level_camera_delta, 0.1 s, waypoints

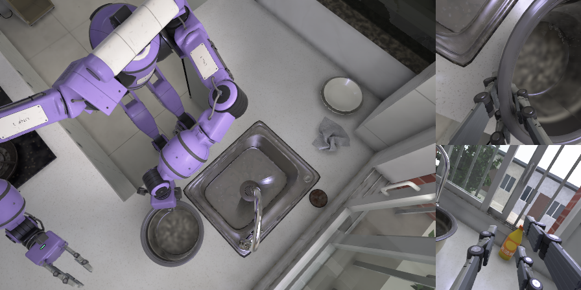R -424 892 -138, 84 1 -54, -51 -28 -81, 38. L -188 1062 81, 3 97 -23, 10 -23 -97, 10. Camera 1984, 0 95 30, 100 0 0

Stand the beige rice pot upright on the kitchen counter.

R501500501501500500500 L472511472497502500490
